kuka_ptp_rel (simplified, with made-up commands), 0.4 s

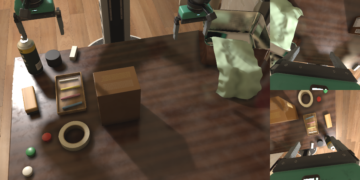R joints 120 56 -104 98 -72 98 -139, 573 -343 320, 0 0 -100, 0 -100 0, 110. L joints 96 41 -85 102 96 -97 61, 580 187 224, 0 0 -100, 0 -100 0, 110. Torso joints 533. Camera 1343 -212 933, -60 14 -79, 22 97 1

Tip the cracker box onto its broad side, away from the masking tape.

R: PTP_REL {A1 -1.81, A2 -1.20, A3 0.47, A4 -2.85, A5 0.66, A6 -1.71, A7 -0.42}
R: GRIP(81.0)
L: PTP_REL {A1 -0.78, A2 -2.26, A3 0.62, A4 -3.34, A5 0.14, A6 1.33, A7 0.01}
L: GRIP(80.8)
